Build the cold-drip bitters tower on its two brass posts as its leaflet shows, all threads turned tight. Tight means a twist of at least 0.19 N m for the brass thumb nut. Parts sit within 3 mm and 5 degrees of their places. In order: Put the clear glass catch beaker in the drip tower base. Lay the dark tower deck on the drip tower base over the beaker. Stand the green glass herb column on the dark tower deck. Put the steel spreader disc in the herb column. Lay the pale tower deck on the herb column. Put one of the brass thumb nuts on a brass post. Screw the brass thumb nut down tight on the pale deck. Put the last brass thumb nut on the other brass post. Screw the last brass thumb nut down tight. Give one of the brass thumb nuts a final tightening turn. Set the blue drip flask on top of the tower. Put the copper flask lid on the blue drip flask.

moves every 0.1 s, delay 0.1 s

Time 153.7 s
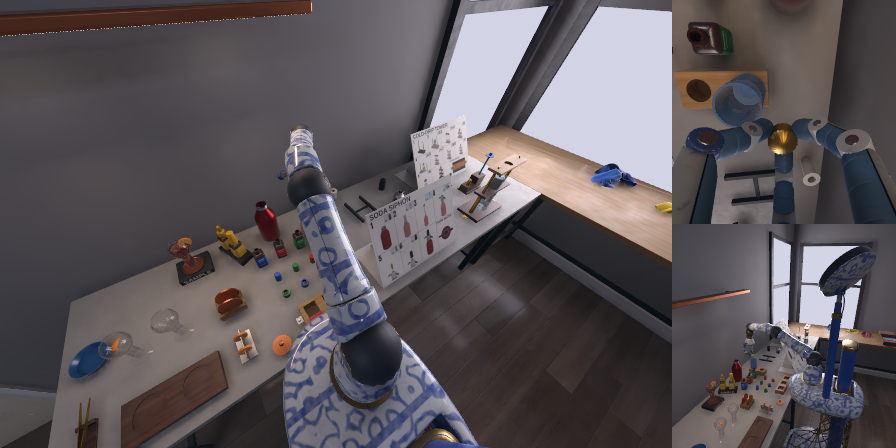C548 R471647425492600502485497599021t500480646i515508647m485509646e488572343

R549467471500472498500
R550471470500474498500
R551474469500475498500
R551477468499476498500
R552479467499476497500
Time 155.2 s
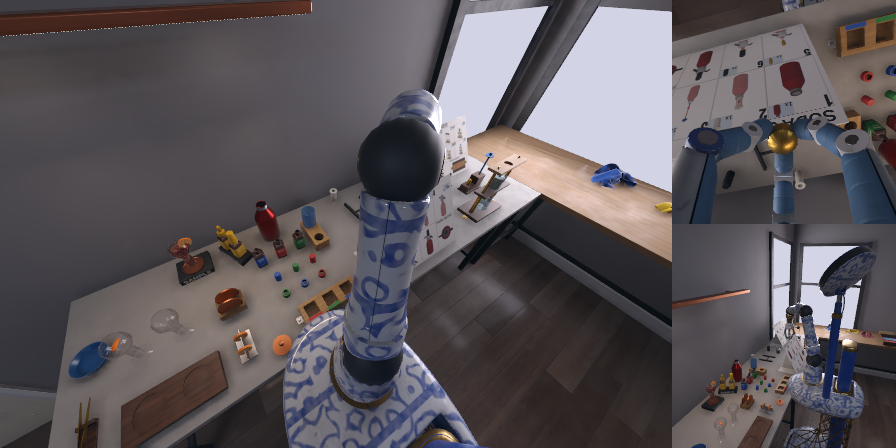C548 R550615377499600497401499511020t500480646i515508647m485509646e520536304

R526494484499489499500
R513497492499494499500
R505499497
hold
hold
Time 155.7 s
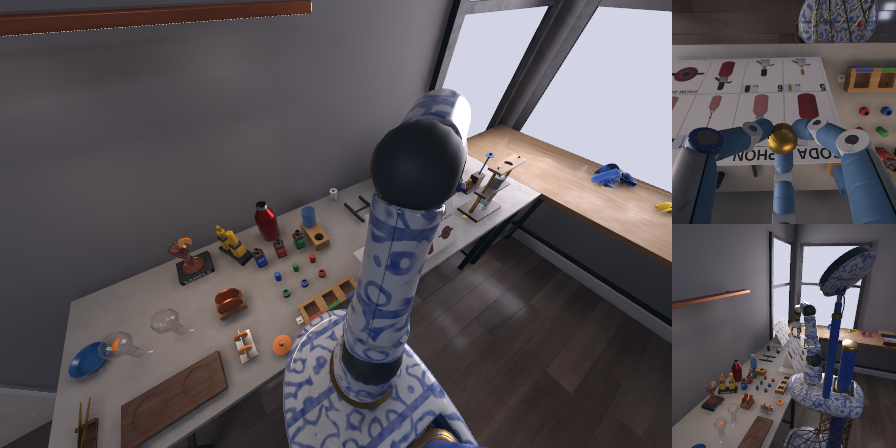C548 R560613371500600496400500496020t500480646i515508647m485509646e522536302

hold
B497497501
B493491503
B488484506
B483477509
B479472511
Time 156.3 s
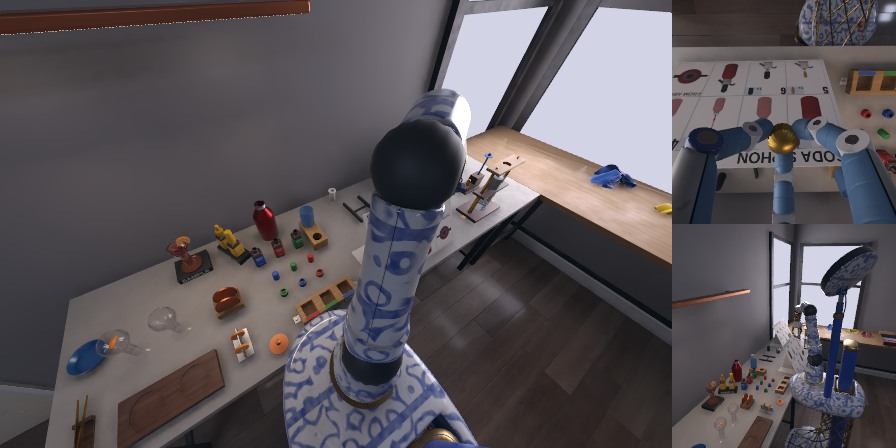C548 R560613371500600496400500497020t500480646i515508647m485509646e522536302

B477469512
B475466513
B473464514
B473464514
B474465513
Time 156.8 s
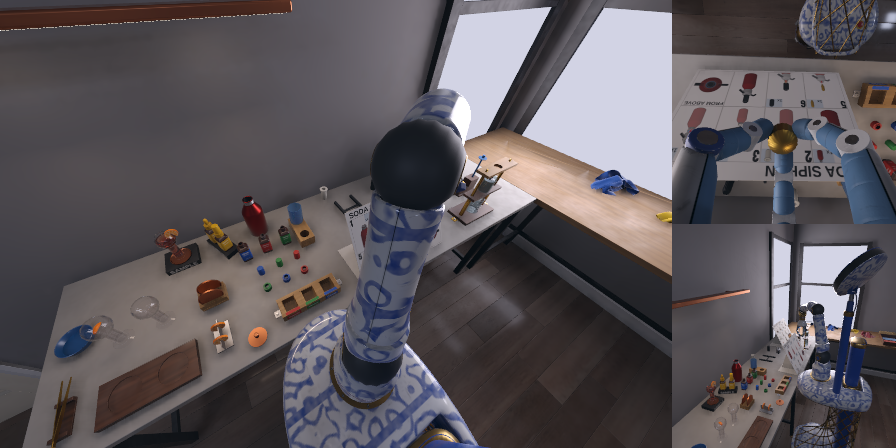C548 R560613371500600496400500497020t500480646i515508647m485509646e524536302

B476467512
B478470511
B481475510
B486482508
B491488505
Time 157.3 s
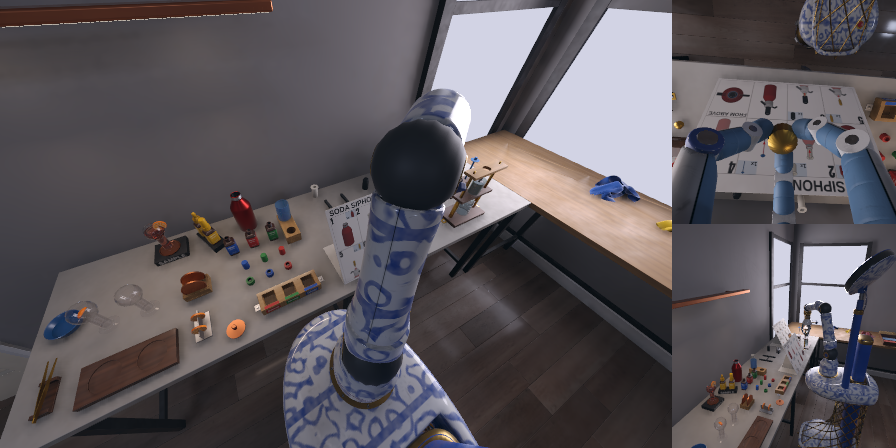C548 R560613371500600496400500497020t500480646i515508647m485509646e522536302

hold
Ri489495494m509493495 B499495501
B500491503
B501484507
R502500501 B501477509
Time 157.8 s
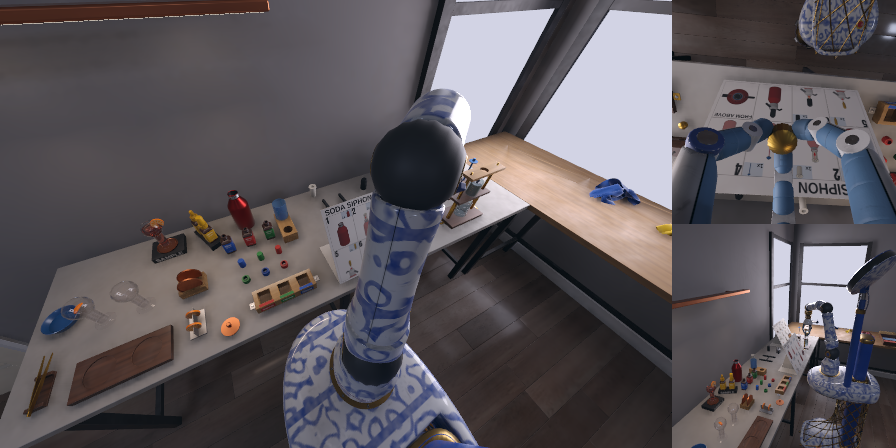C548 R560613371500600496400500497020t500480646i515508646m484508646e523536303

B502470512
B502463514
Rm511495495 B503458516
B503453517
B504450519
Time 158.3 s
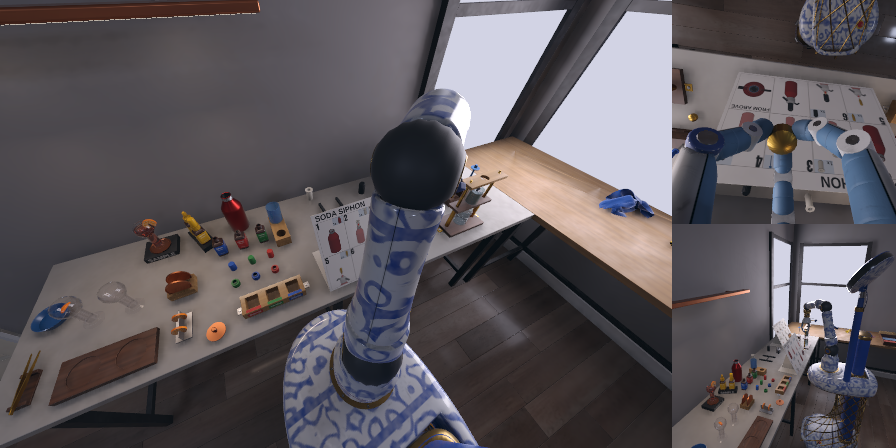C548 R560613371500600496400500497020t500480646i515509646m484508646e524536304

B504446521
B504443522
B504442523
B504443522
B504443522
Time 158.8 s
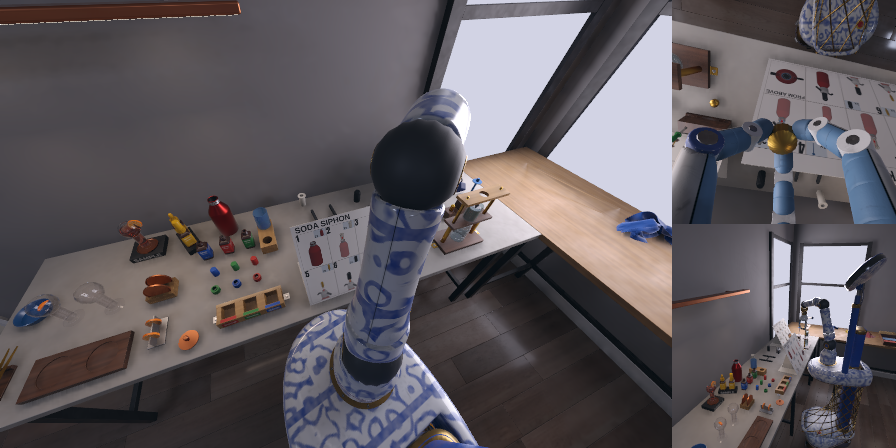C548 R560613371500600496400500497020t500480646i515509646m484509646e524536304

B504444521
B504446521
B504450519
B503455518
B502460515
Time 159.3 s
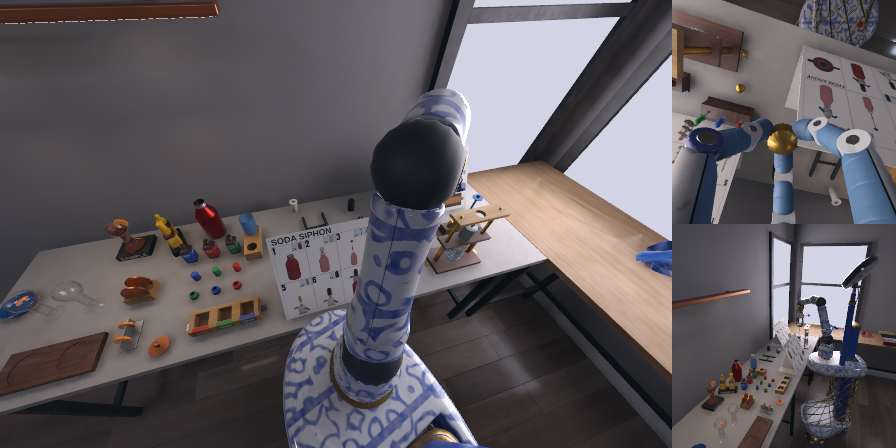C548 R560613371500600496400500497020t500480646i515509646m484509646e523536303

B502465514
Ri490494495 B502471511
B502478508
B501484506
B500492503
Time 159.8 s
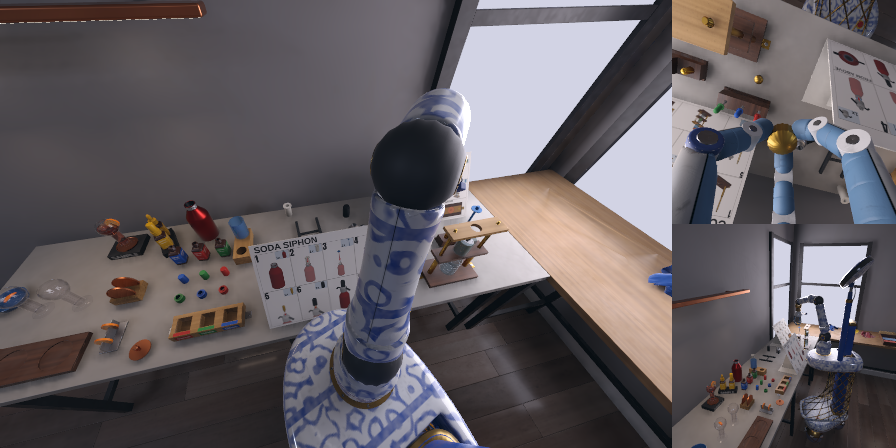C548 R560613371500600496400500497020t500480646i515508646m485509646e522536302

hold
hold
hold
hold
R512501494500493500500
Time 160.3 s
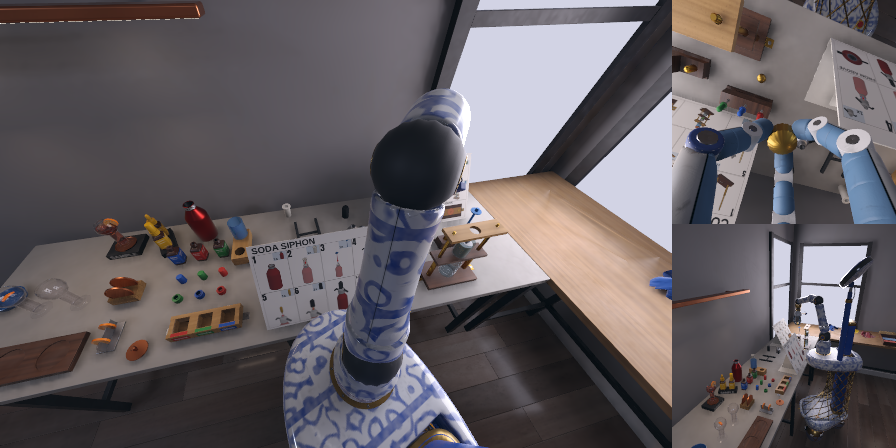C548 R560613371500600496400500497020t500480646i515508646m485509646e522536302

R526502487499485501500
R542503480499478501500
R551505477499474500500
R551507476499474500500
R544511479498476500500
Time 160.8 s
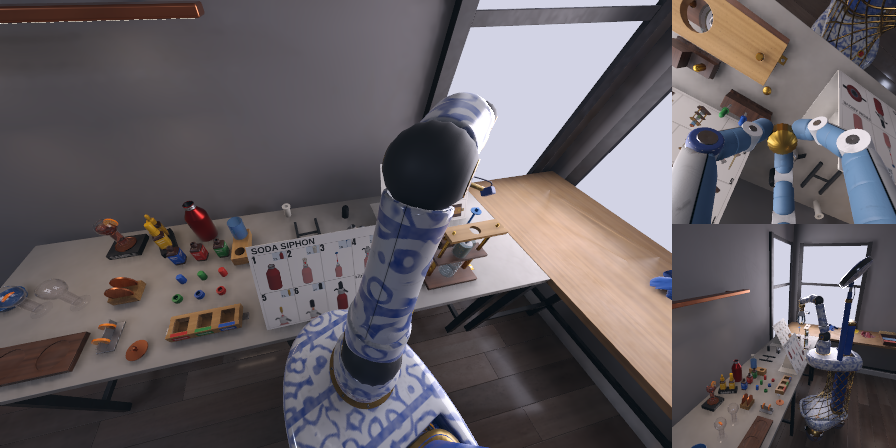C548 R575615364500600496405499469020t500480646i515508646m485509646e526536303

R529516487498484500500
R515519494499491500500
R505514498
hold
hold
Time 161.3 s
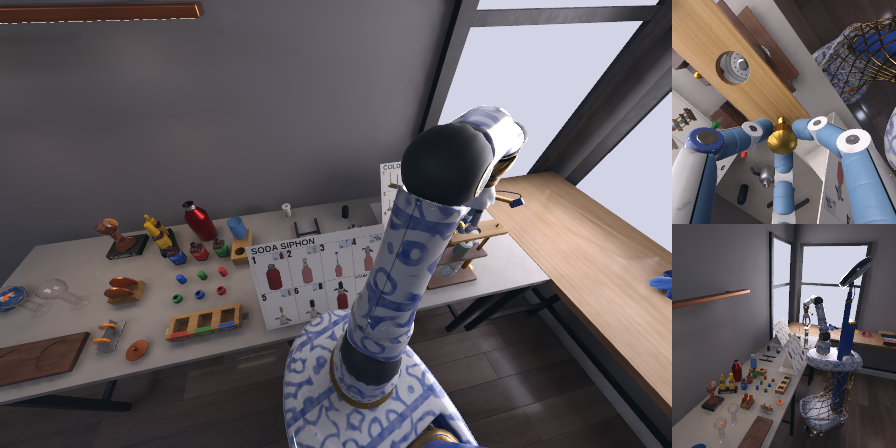C548 R588622357500600494416497446020t500480646i515508646m485509646e532539306

hold
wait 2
R500501500
R500503500501500500500
R500505499
R500505499502500500500i490495496m510493495
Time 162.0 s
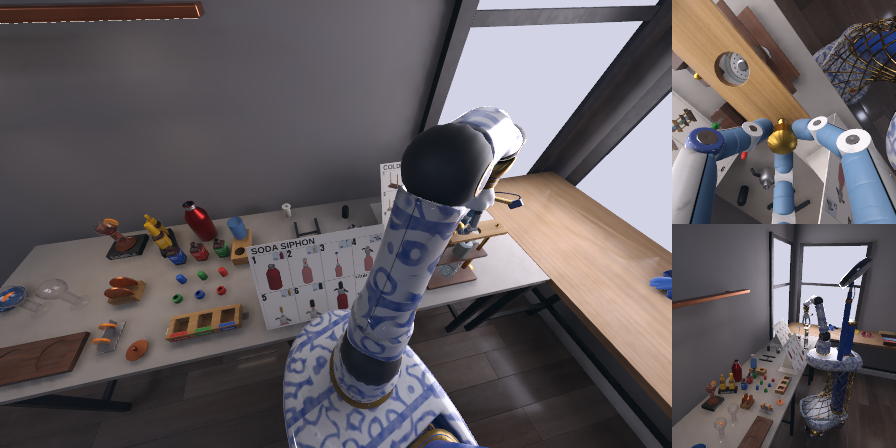C548 R588623358501600494416498446020t500480646i515508646m485509646e532539306

R500505500
R500504500
R500505500
R500505500
R500505500
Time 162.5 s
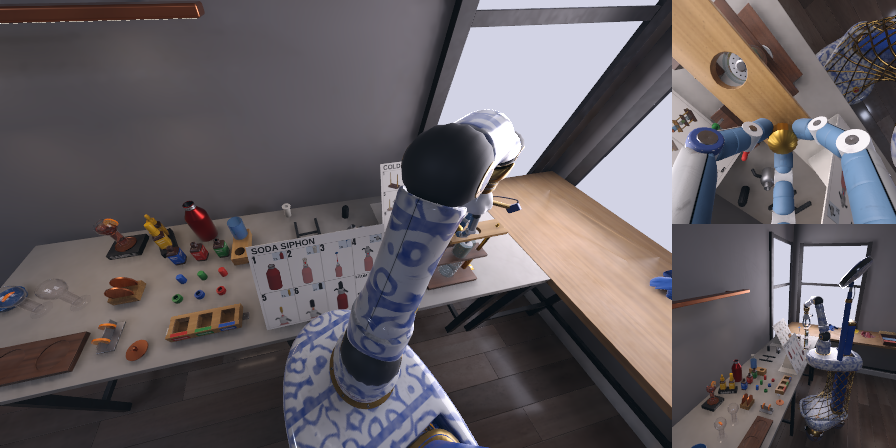C548 R588626357501600496416499446021t500480646i515508647m484508646e532539306

R500504500
R500503500
Rt500507497i492495496m509494495
R500500500t500508496i490495495m510493494
hold
hold
Rt500508497
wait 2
R501500500500508500500t500509496i489494494m512493494
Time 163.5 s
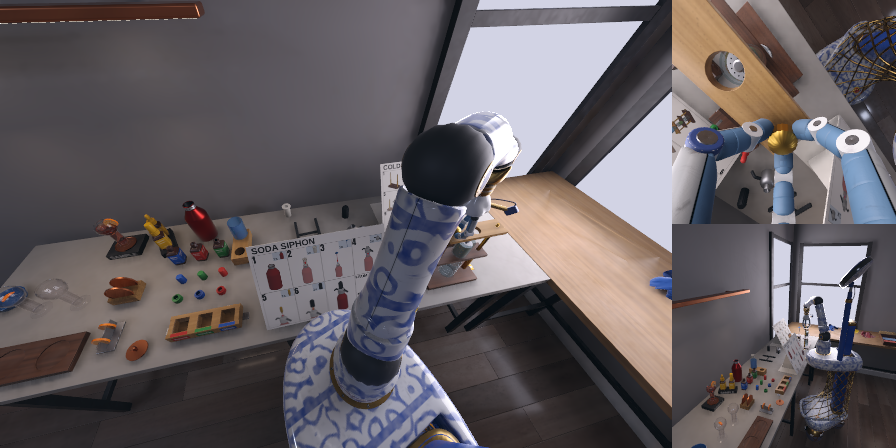C548 R588628357501600496416499446020t500481646i515509647m484509646e532539307

R501499500501517500500t500510496i488493494m513492494
R500499500501527500500m513492493
R500500500501535500500m513491493
R500500500501546500500
R501499500501554500500
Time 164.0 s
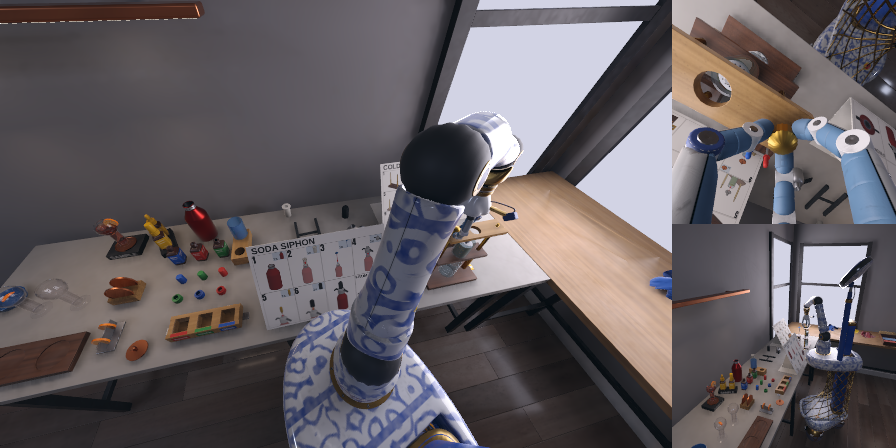C548 R588627357500600497402499479020t500481646i515508646m485509646e532539307

R501500500501557500500
R501500500501559499500
R500499500501559499500
R500499500500560499500
R501499500500559500500
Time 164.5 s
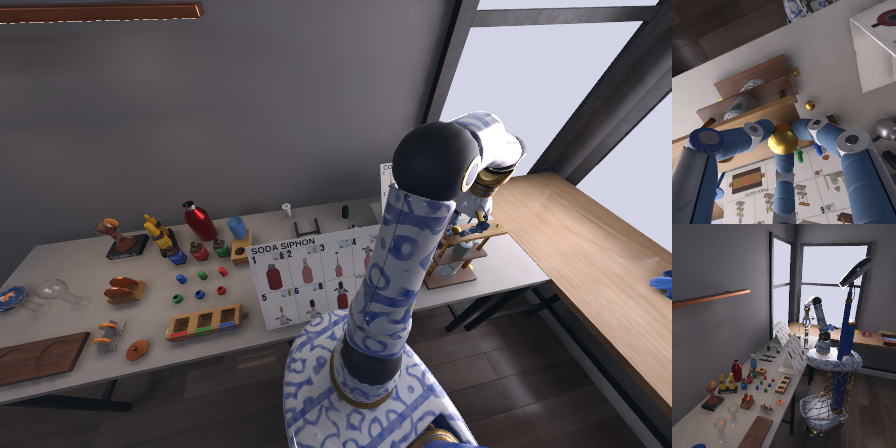C548 R588627358499600500430499572020t500481646i515508647m485510646e529539309

R501499499500558499500e491502508
R500499499500559499500i486494493
R500499499500559499500
R500500499500559500500
R500500499500559500500
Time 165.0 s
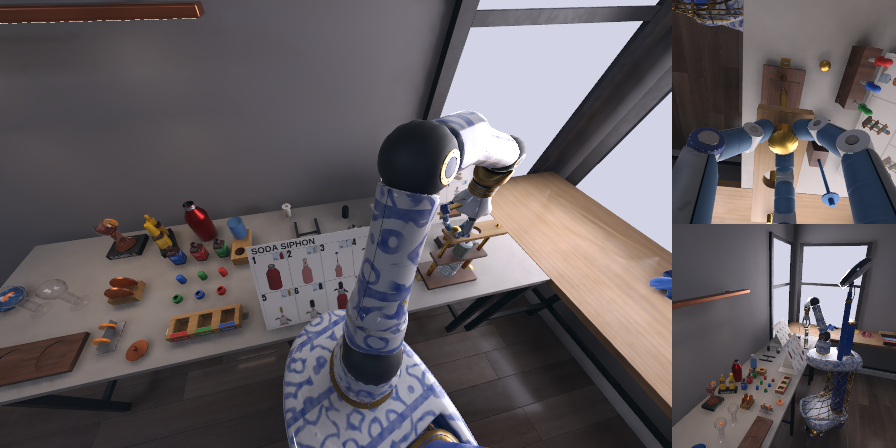C548 R588627358500600500538500593020t500481646i515509647m485510646e524541314

R500499499500559500500e489506514
R500499499500560500500
R500500499500559500500
R500500499500558500500
R499500499500558500500
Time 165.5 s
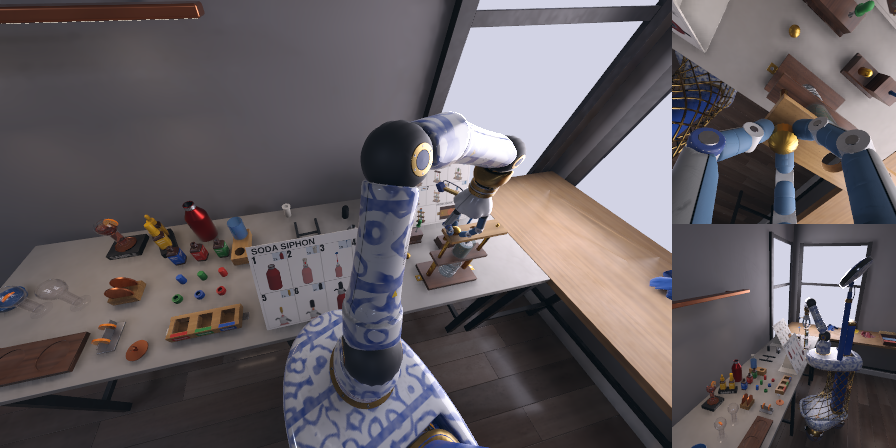C548 R589628358499600500597500522020t500481646i515509647m485510646e520544319

R499499499499559500500e487513519
R499499499499558500500
R499500500500558500500
R499500500500559500500
R499500500500559500500i486494493m512490492e489520522
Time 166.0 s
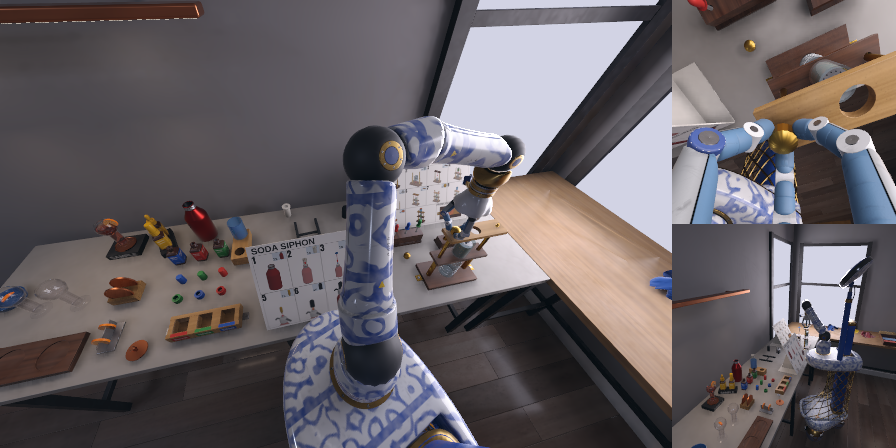C548 R589628358500600500560500420020t500481646i515509647m485509646e513551330

R499500500500559500500
R499500500500558500500
R499500500500558500500
R499500500500555500500
R500500500500536500500
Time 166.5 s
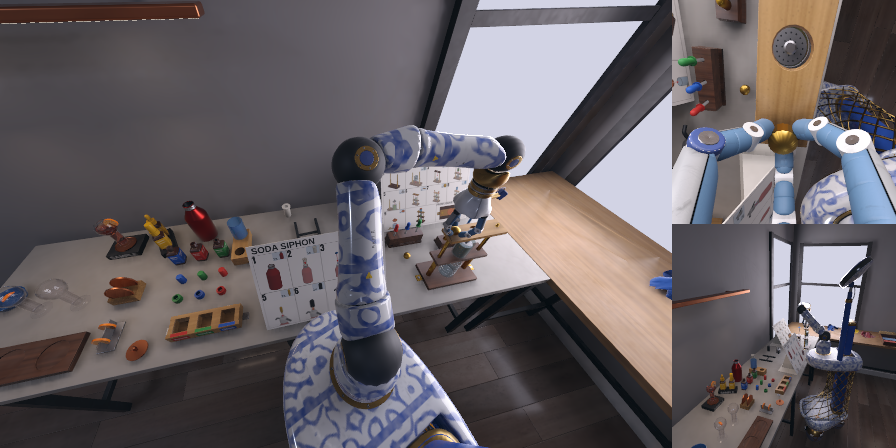C548 R588628358500600500470500405020t500481646i515509646m485509646e510560339

hold
hold
R500500500500500500500
hold
R500500500500499500500t500507497i490496496m510493495
R500500501500494500500t500503499i496499499m503498499e501501501
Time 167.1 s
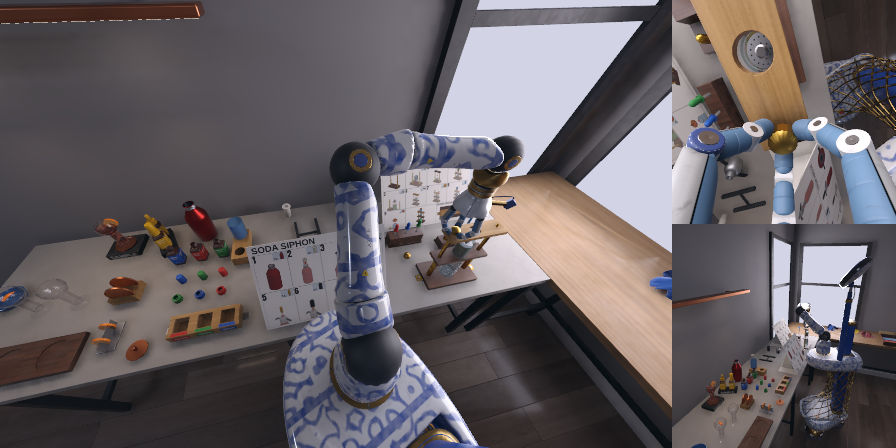C548 R589628358500600500442500419020t500481646i515509646m484509646e509563341

R500500501500486500500t500499500i501500500m499500500
R500500501499467500500t500499500i501500500m499501500
R500500501499449501500t500498500i502500500m499501500
R500500501500440501500t500498500m499501500e507480482
R501499501501438500500t500497500i502500499m498501499
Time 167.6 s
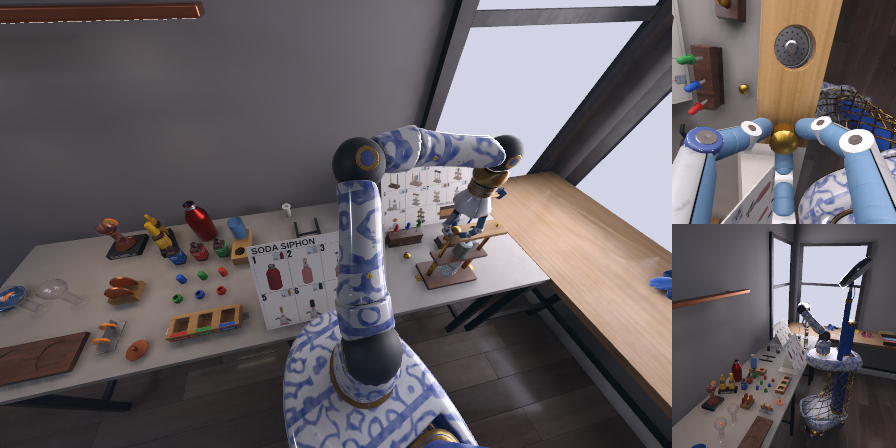C548 R589628358500600499493499400025t500479646i517511647m482510647e510559338

R500499500500438500500t500499500
R500499500500437500500
R500499500500438500500i502501500m499501500e510484480
R500499500500437500500t500499500i502501500
R500500499500438500500
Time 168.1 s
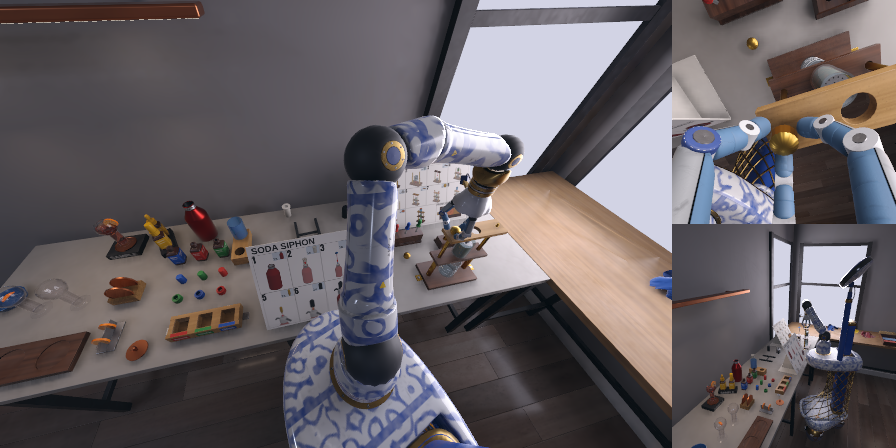C548 R589627358500600500592500460029t500477646i520511646m480511646e516547325

R500500500500438500500
R500500500500438500500m499501500
R500499500499438500500
R500499500499438500500e510494488
R500500500500438501500
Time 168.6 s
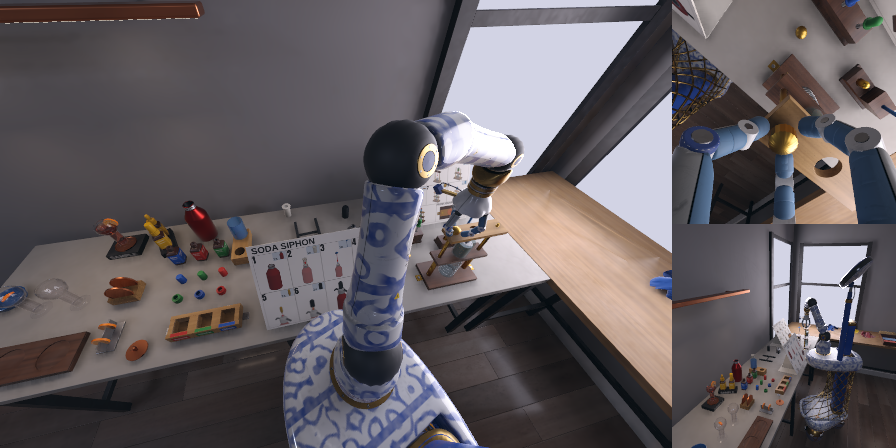C548 R589627358500600499576500565031t500476646i520512646m479512646e522542316

R500500500500438501500
R501500499500438500500
R500499500500437500500
R499499500499438500500
R500500500499439500500
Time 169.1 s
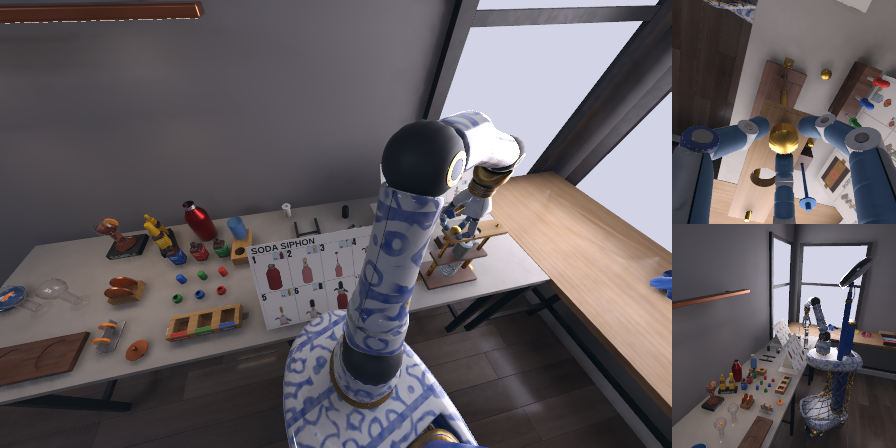C548 R589627358500600500475500597031t500476646i520512646m479512646e527540310

R500500500500437500500
R500500500500438500500
R500499500500438500500
R500500500500438500500
R500500500500438500500
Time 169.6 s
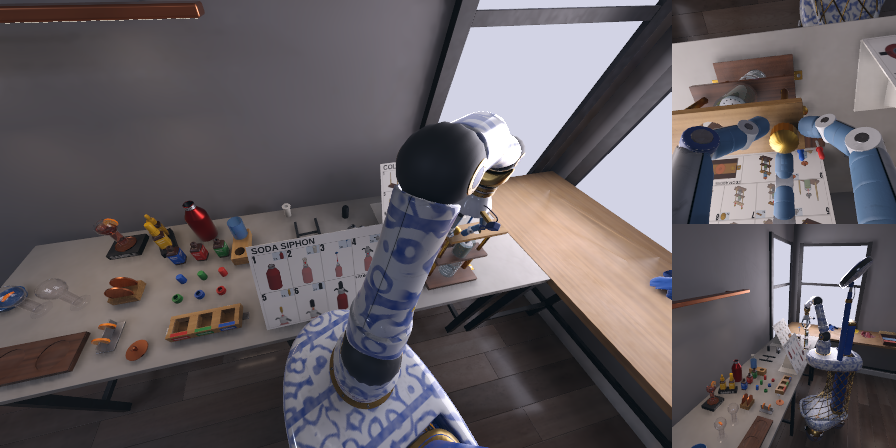C548 R589627358500600500402500520031t500476646i520512646m479512646e531539307

R500500499499438500500
R499499499499442500500
R499500500500463500500
R500500500500486500500
hold
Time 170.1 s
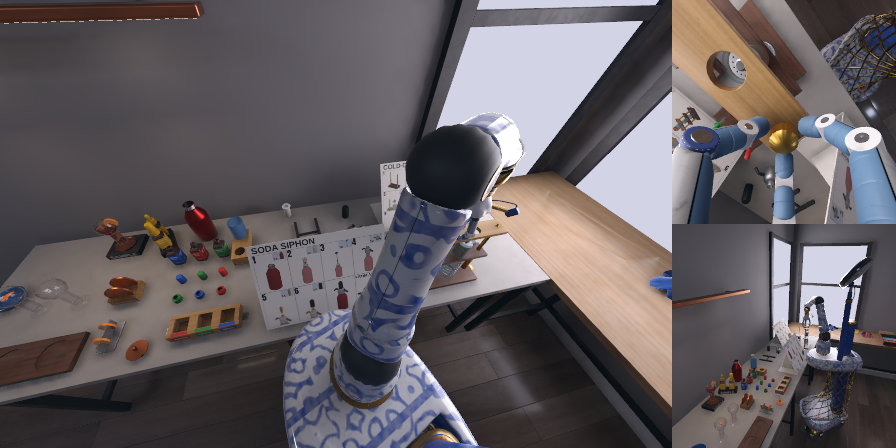C548 R588627358500600500416500446031t500476646i520512646m479512646e533538305

R500500500500500500500
hold
Rt500502500i498499500m501499500
R500500500500503500500t500504500i496498500m503498500
R500500500500507500500t500504500e497500503
R500500500500513500500t500504500i496498500m503498500
